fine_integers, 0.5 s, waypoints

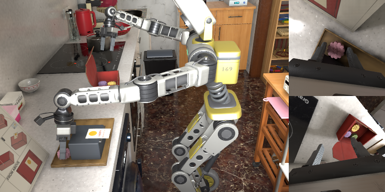R 566 -225 174, 13 38 -92, -79 59 13, 76. L 589 526 28, 14 21 -97, 37 -92 -14, 57. Base. Camera 174 1309 684, 11 -88 -47, -99 -10 -5
56628,-22489,17387,-12293,25409,4189,7605,58905,52553,2806,-28994,-5402,-2659,5669,0,0,0

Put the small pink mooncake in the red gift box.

56631,-22494,17452,-12292,25409,4188,7605,58958,52640,2764,-28996,-5414,-2663,3911,-2,0,-5
